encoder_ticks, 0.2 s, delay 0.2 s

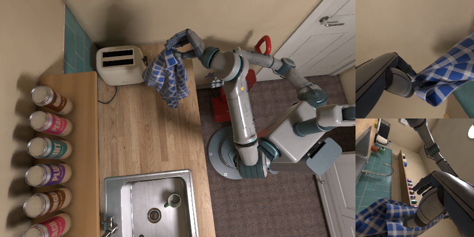R joints 56 32 130 99 -15 -54 -122, 499 106 417, 40 91 -7, -79 38 48, 60, tips 15 9 122, 21 84 123, 4 84 123, -13 85 119, -28 86 105. L joints 170 27 40 68 -54 -63 -20, 601 271 761, 63 68 -38, -74 67 -6, 0, tips 18 -44 121, 21 -58 122, 3 -48 123, -13 -48 119, -28 -50 106. Torso joints 791. Camera 313 505 1358, 16 -15 -98, -68 -74 0
2683,2410,3532,3173,1875,1432,665,60,15,9,122,21,84,123,4,84,123,-13,85,119,-28,86,105,3983,2351,2502,2826,1435,1332,1820,0,18,-44,121,21,-58,122,3,-48,123,-13,-48,119,-28,-50,106,791

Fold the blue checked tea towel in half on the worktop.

2606,2345,3554,3126,2061,1400,542,58,15,11,122,21,85,123,4,84,122,-13,84,119,-28,86,105,3978,2354,2536,2813,1402,1318,1815,0,20,-74,103,20,-43,117,6,-37,118,-13,-49,119,-28,-50,106,791
